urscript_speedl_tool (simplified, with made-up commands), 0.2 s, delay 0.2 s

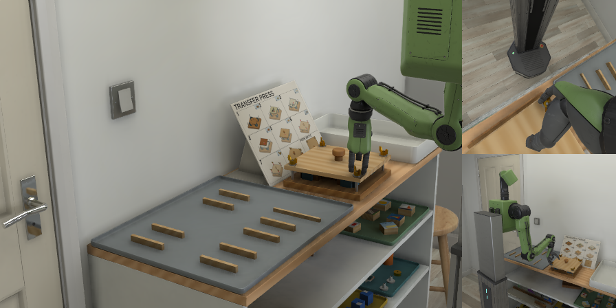R 365 647 1912, 10 74 66, -16 67 -73, 45, tips 15 8 124, 21 96 125, 6 40 64, -12 92 122. Base. Camera 766, -1 31 95, 100 2 0

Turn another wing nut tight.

speedl(in_tool([0.063, 0.028, -0.021, 0.03, 1.06, 1.39]), a=5)
rq_move(135)
set_thumb([0.000, 0.000, 0.000])
set_index([-0.005, -0.003, 0.001])
set_middle([0.000, 0.000, 0.000])
set_ring([0.000, 0.000, 0.000])
set_base([0.000, 0.000, 0.00])
